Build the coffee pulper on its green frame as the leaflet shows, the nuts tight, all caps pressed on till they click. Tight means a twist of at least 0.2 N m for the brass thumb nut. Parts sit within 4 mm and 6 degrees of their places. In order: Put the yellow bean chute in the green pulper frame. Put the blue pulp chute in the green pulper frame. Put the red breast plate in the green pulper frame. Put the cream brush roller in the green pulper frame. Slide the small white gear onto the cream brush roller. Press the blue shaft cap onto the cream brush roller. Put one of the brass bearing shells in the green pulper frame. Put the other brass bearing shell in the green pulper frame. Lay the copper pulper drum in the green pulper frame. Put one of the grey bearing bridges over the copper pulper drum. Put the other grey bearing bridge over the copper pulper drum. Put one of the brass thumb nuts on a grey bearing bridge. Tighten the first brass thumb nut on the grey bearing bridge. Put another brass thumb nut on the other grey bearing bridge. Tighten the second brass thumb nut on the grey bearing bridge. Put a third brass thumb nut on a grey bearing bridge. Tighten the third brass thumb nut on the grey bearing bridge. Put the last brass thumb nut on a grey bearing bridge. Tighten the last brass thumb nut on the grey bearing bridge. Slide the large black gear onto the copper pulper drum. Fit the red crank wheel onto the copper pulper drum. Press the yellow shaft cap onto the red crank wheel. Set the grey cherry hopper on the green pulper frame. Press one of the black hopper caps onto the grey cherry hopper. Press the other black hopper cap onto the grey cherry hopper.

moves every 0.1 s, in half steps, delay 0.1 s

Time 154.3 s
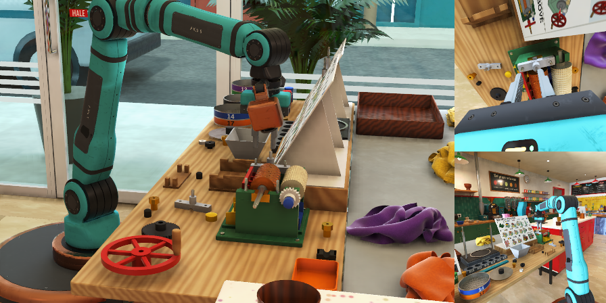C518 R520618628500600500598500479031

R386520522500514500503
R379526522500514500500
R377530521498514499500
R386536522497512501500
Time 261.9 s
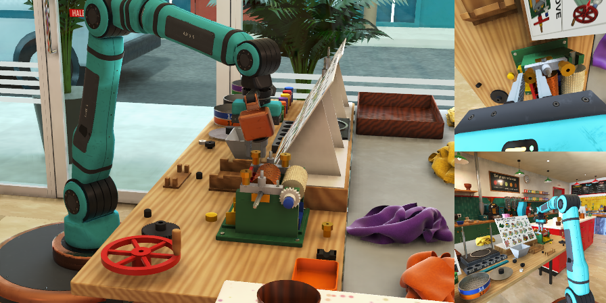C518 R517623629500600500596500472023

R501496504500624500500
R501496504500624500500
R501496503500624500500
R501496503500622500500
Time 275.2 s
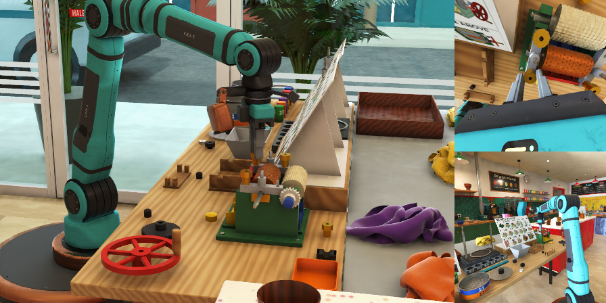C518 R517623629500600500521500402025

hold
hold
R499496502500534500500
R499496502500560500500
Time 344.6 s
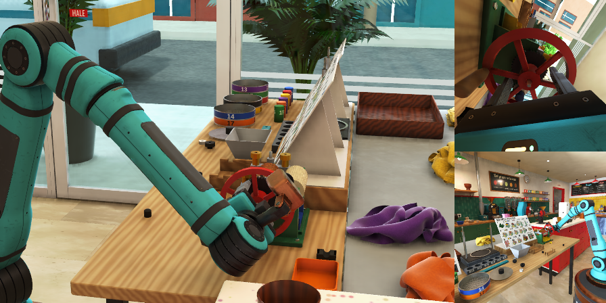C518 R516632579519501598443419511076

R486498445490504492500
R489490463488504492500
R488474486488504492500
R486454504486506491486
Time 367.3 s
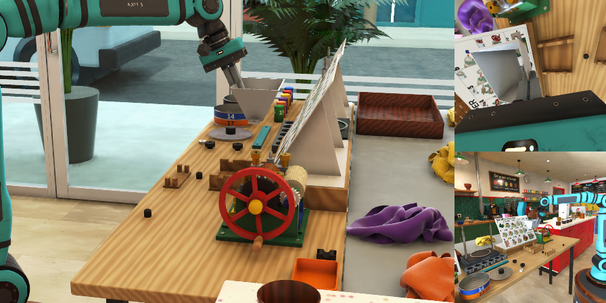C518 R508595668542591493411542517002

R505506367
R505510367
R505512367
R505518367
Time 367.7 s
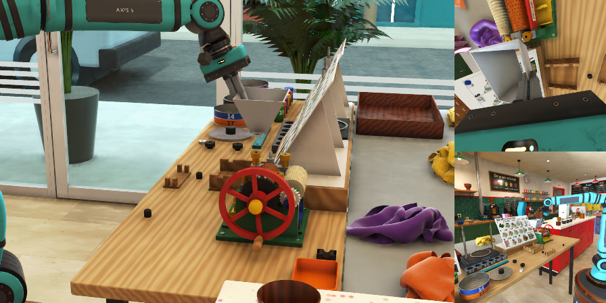C518 R510597644542591493411542517002

R505522369
R505526373
R503524394
R503518419
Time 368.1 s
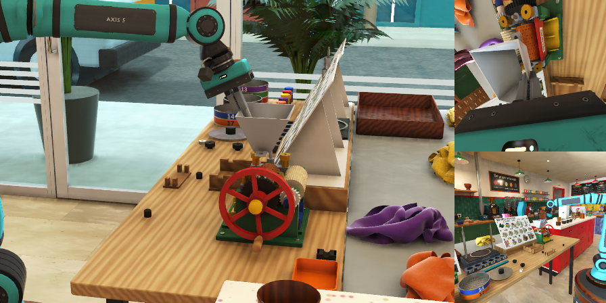C518 R511601621542591493411542517002

R501510452
hold
hold
hold
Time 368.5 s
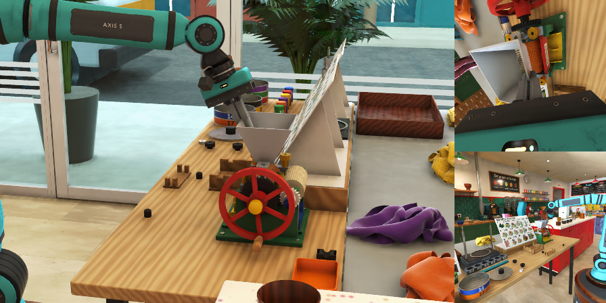C518 R512604613542591493411542517002

hold
hold
R498498499
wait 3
R497496501
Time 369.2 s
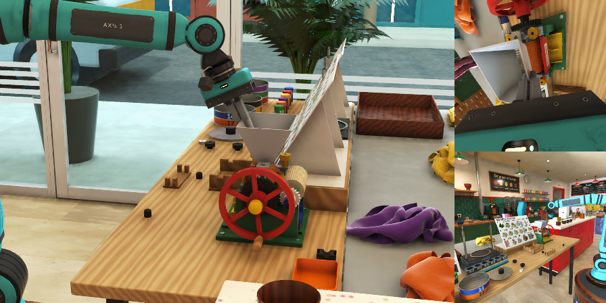C518 R512604613542591493411543517002

hold
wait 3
R496498499
R494502498
R494506498
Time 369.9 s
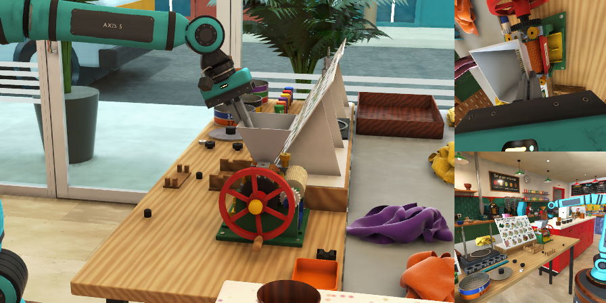C518 R511604613542591493411543517002

R494510498
R496512499
R498510499
R498506499
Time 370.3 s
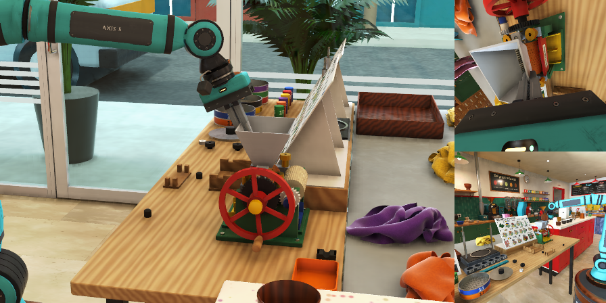C518 R511606613542590493411543517002

hold
hold
hold
R498502499
R498508499
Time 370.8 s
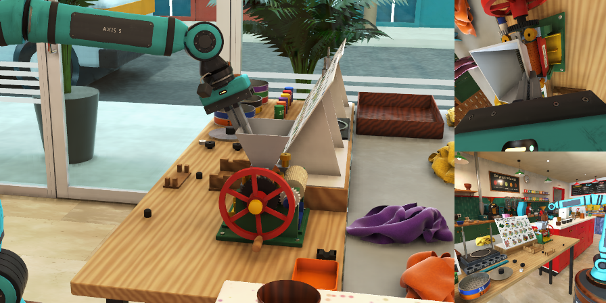C518 R511607613542590493411543517002

R498512499
R498512499
hold
hold
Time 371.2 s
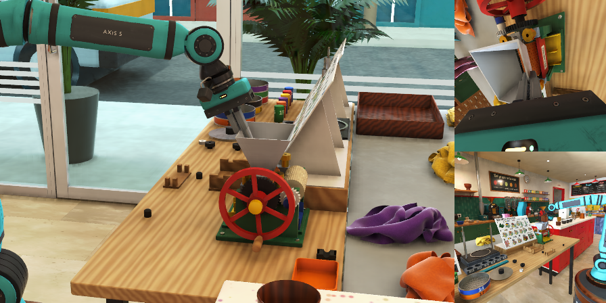C518 R511610613542590493411543517002

hold
R498498499500500500520
hold
hold
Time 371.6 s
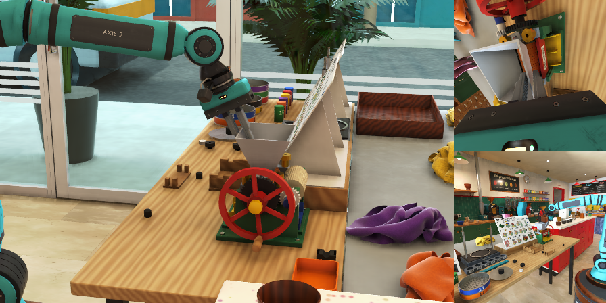C518 R511610613542590492411543517022

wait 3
R489476501
R478456503
R471440505
R471444505502500501500
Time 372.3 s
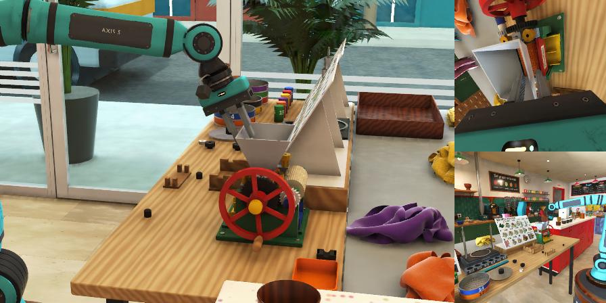C518 R510607613542590492411543517022

R473468504
R472494503501500503500
R465520505
R453536508503500503503
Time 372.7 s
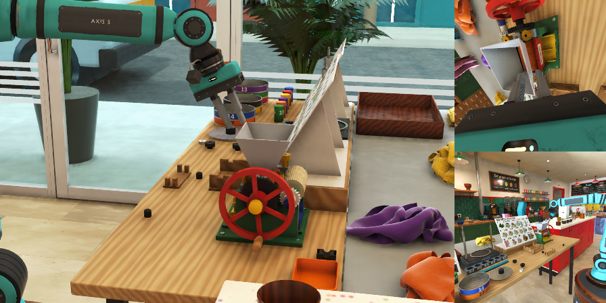C518 R505600614542591493411542517022

R437550511507498504500
R427560512514496509505
R417572517522492518500
R408580518528490524504
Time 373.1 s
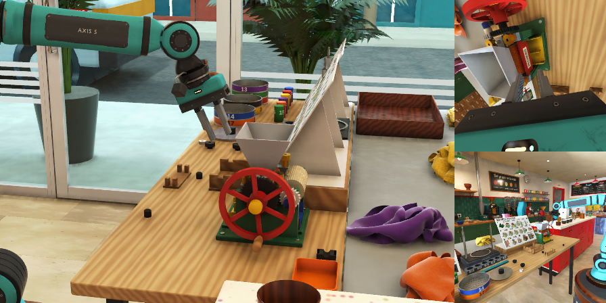C518 R495609615539592497410539518029

R403586521529490526500
R399586520528492524500
R401586520526492523500
R401584520524492523500
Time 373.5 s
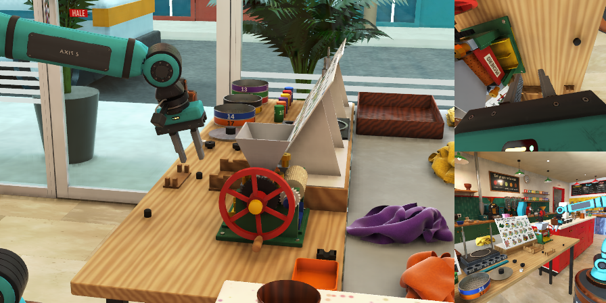C518 R478624619525596515404522518033

R403584519522492522500
R406580518520494521500
R420568514517494518500
R439552512513496513500
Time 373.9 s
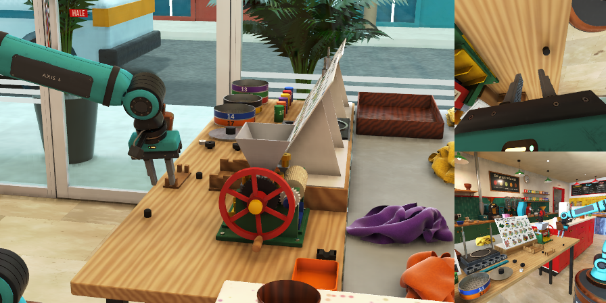C518 R461640623512595530401507515033

R464530507508498509500
hold
hold
R498498499
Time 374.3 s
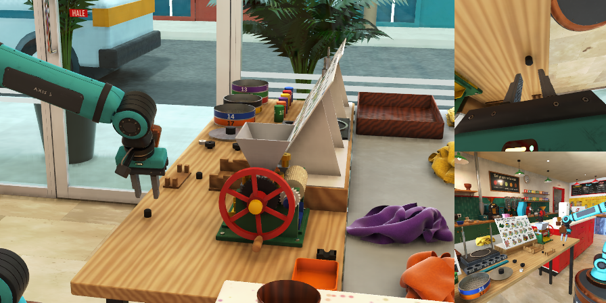C518 R453647624505593536401500514033

hold
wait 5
R498516499501498498500
R498532499
R498546499
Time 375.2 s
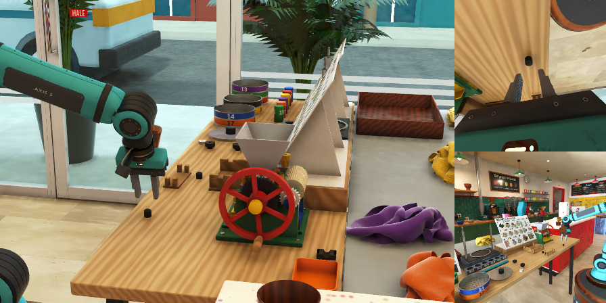C518 R453648624505593536401500513033

R498544499
R498538499
R497530501
hold
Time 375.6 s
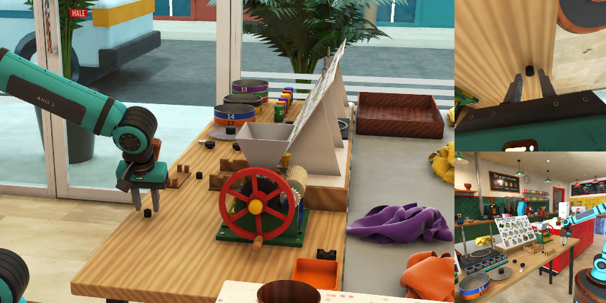C518 R453656624505593536401500513033

R497506501
hold
R498498499498500499467
hold
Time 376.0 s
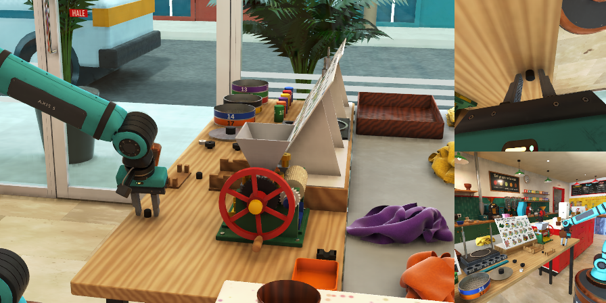C518 R452659624505593536401500513033

hold
hold
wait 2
R498476499
R498454499
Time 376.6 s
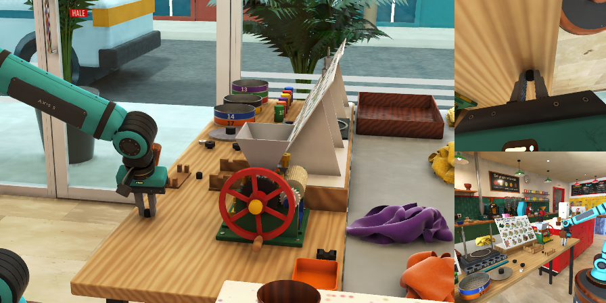C518 R452658624505594535401501513016

R497436495
R499434491
R500432479
R507432466
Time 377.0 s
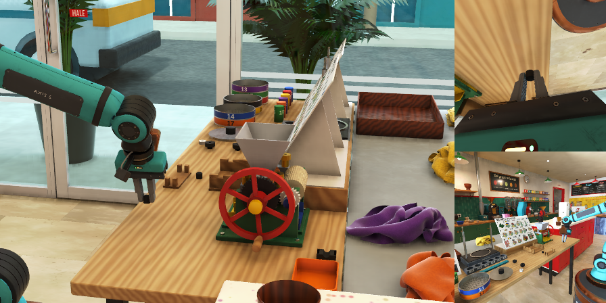C518 R452648623505593535401501513016

R529432455500502500500
R559434448
R585436446
R596440445498502499500
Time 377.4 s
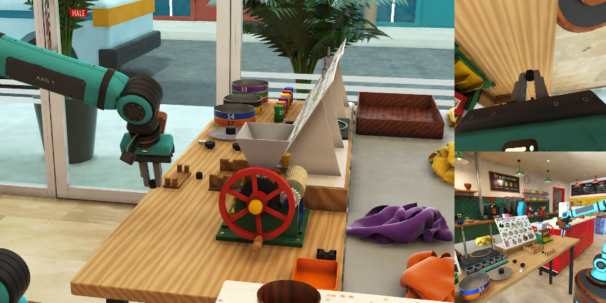C518 R459635615506593535401501514016

R600442446498504499500
R601442447
R605446448
R608450451500502500500
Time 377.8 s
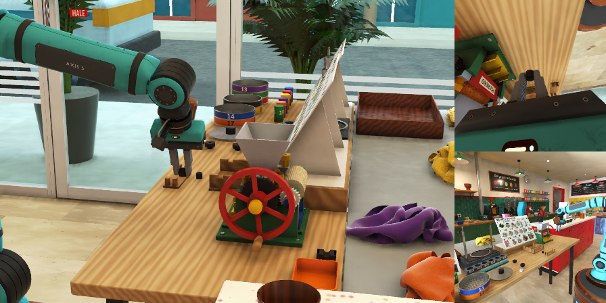C518 R478625605506594535401501515016

R612458454
R614462455500504500500
R615464457
R614468461
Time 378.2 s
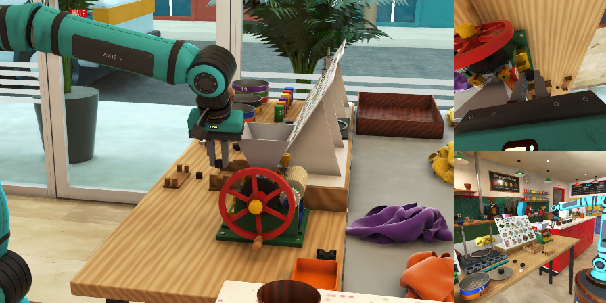C518 R498617596506594535401500517016

R600478471501502498500
R581490484
R554504501
R531516514
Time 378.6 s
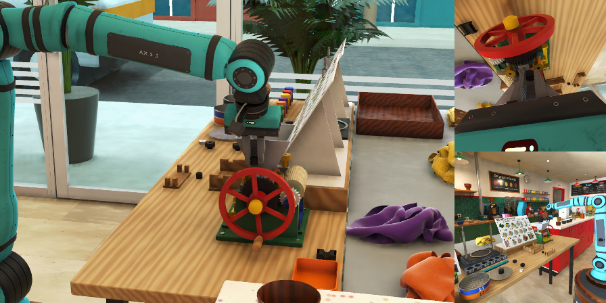C518 R516614591506593535402500518016

R512514514
R501506509
hold
hold
hold
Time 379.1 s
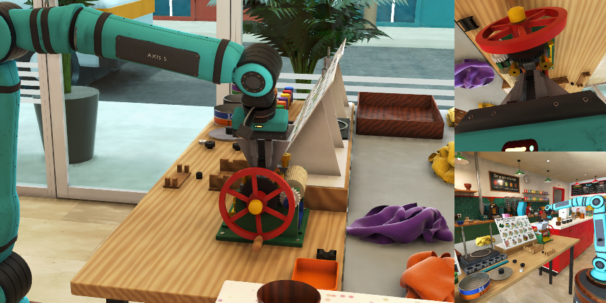C518 R519616593507593535402501518016

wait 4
R499500504497502501500
R498504506
R498510506
R499512502
R498514499
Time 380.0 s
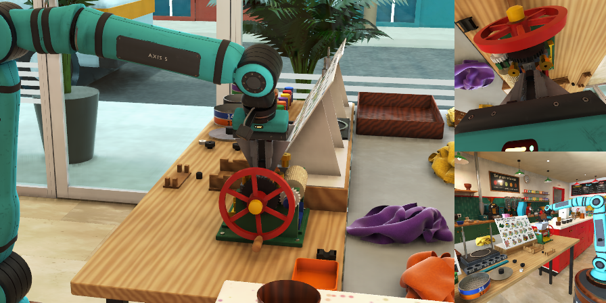C518 R519618594507594534402500519016

R498514499
R497512501
hold
hold
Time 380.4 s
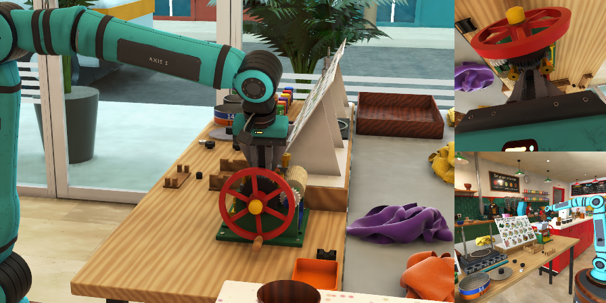C518 R519620594507594534402500519016

hold
R499504502
R499510502
R499516502
R499518504
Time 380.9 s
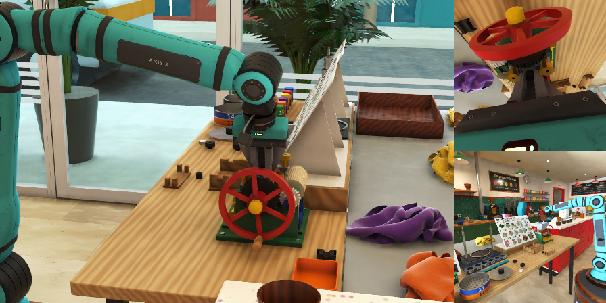C518 R519621594507594534402500519016

R499520504
hold
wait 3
R499512502
R497506501
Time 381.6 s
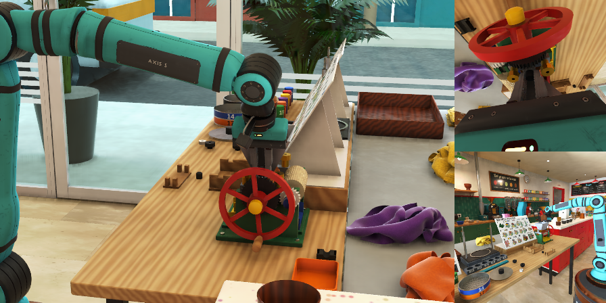C518 R519621594507594535402501519016

R498498499
R498494499
R498492499
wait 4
R498494499500500500510
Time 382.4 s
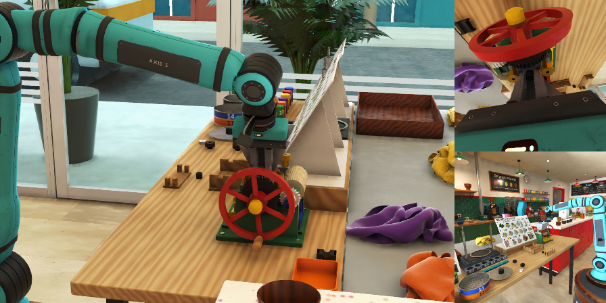C518 R519621594507594534402500519016

R498498499500500500505
hold
hold
hold
hold
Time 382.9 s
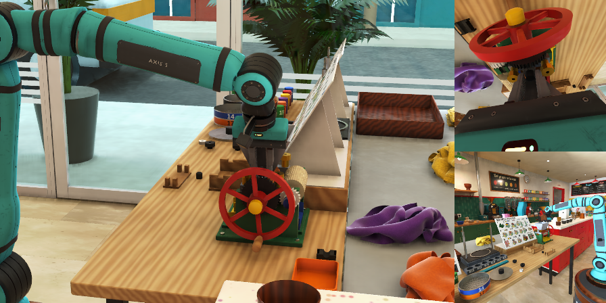C518 R519621594507594534402500519021

hold
R495478488
R492456472500502500500
R491432455500514500500
R489424450500528500500
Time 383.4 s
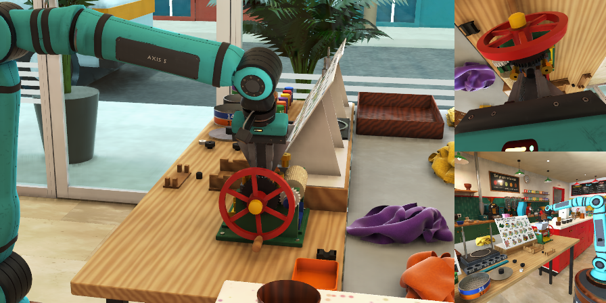C518 R518617591507594534402500520021

R487422462500534500500
R484426484500536500508
R480430523500542500500
R473434558500552500512
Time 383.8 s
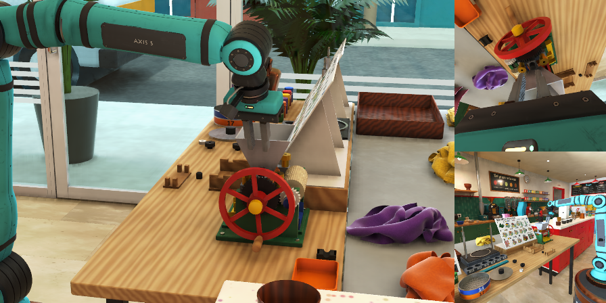C518 R516603585514594532408500540029

R467438590501554498500
R463446606501552498500
R463458614501548498500
R462468618500546500500
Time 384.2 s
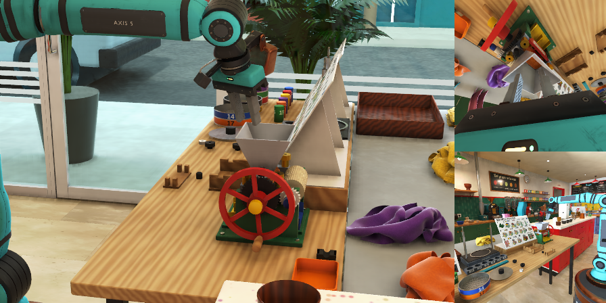C518 R511593601524594526426500568033

R461476620500550500500
R461484620501556498500
R461488620501558498500
R459492619501556498500
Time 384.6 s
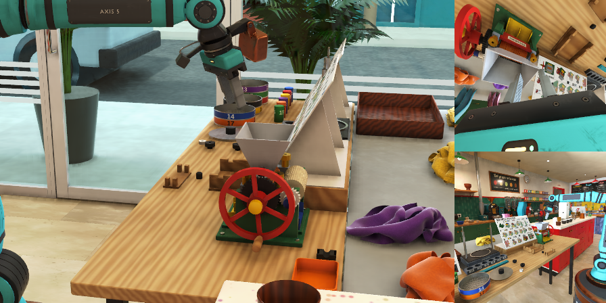C518 R504589622531594516453501588033

R459500619503552499500
R459510619503552499500
R458526615503550499500
R460542611500548500500
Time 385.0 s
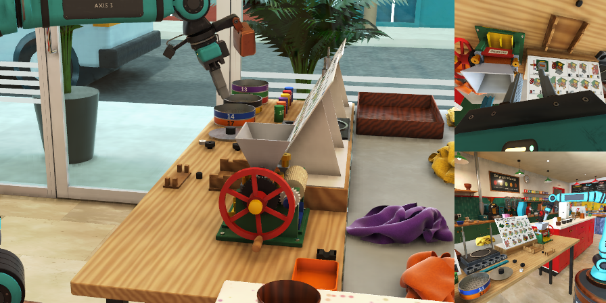C518 R497590644535593505485500599033

R463560606500544500500
R466570598500536500500
R466582592503522499500
R468590584502510501500
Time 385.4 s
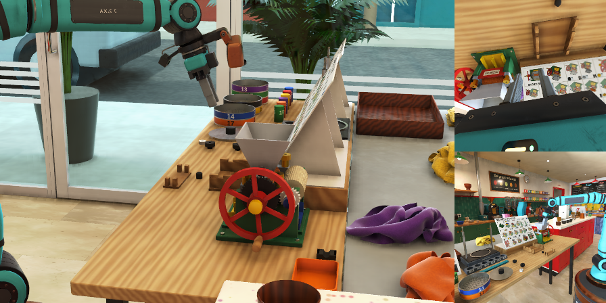C518 R491601663536593495511501599033

R470598579
R474602574
R475606570
R477608564
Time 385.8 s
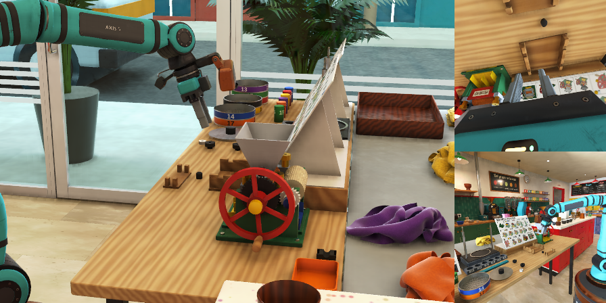C518 R486620678535593494514501599033

R476610560
R478608556
R481592546
R486570536
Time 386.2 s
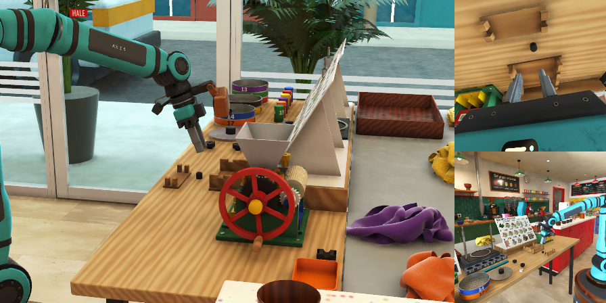C518 R482640689535593494513501599033

R492540518
hold
hold
hold
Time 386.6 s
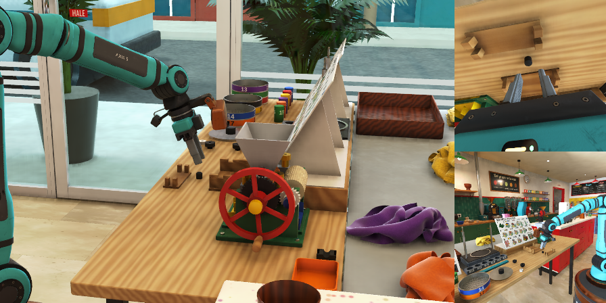C518 R481648693535593495513501599033

hold
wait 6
R496514499
R495530496501500498500
R497544497
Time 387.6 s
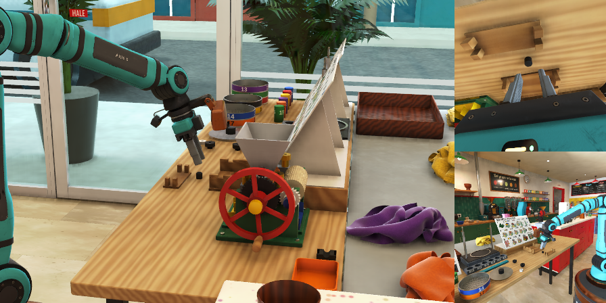C518 R481649693535593495513500599033

R497544497
R498536499
R496528499
R499514497
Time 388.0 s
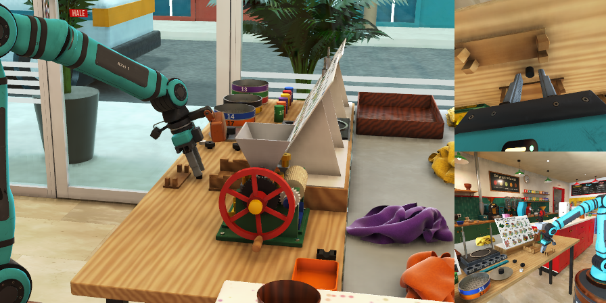C518 R481657693536593495513500599033

R499506497
hold
R498498499500500500466
hold
